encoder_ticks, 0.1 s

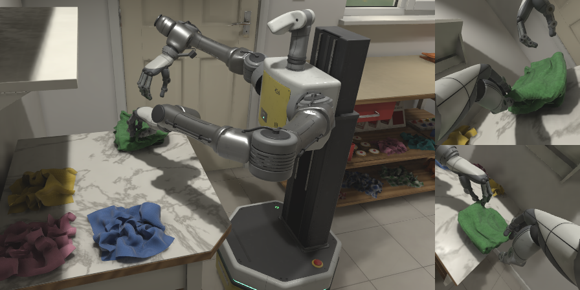R joints 80 74 -48 121 -100 77 -132, 525 -162 930, 7 3 -100, 94 34 8, 40, tips 14 23 134, 24 78 135, 6 79 135, -11 79 131. L joints 82 65 -73 110 -111 19 -153, 613 20 873, 34 -42 -84, -49 69 -54, 1, tips 18 -44 133, 25 -60 135, 7 -62 135, -11 -56 132. Torso joints 479. Base. Camera 743 1147 1457, -30 -82 -49, -95 31 5
2962,2891,1504,3428,914,2927,552,40,14,23,134,24,78,135,6,79,135,-11,79,131,2980,2784,1217,3301,790,2269,310,1,18,-44,133,25,-60,135,7,-62,135,-11,-56,132,479,0,0,2048

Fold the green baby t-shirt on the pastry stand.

2962,2890,1504,3428,914,2927,552,40,14,23,134,24,78,135,6,80,135,-11,79,131,2984,2780,1259,3324,731,2330,368,0,19,-58,128,23,-49,131,6,-56,133,-11,-56,132,479,0,0,2048
